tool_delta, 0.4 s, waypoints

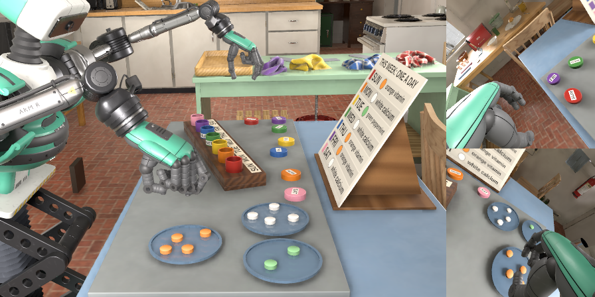R -90 346 744, 0 100 1, 98 0 -18, 16, tips 17 25 106, 17 69 107, 6 44 74, -10 40 66, -22 39 60. L 55 300 1522, -1 100 0, -99 -1 12, 47, tips 15 -16 125, 24 -78 125, 6 -78 126, -10 -40 66, -22 -39 60. Base. Camera 434, -1 33 94, 100 3 0

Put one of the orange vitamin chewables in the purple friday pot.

R483501552500500503501i500500500m500501500r500500500l500500500 L500500500500500500499t500500500i500499500m500500500r500499499l500500500 B500500500
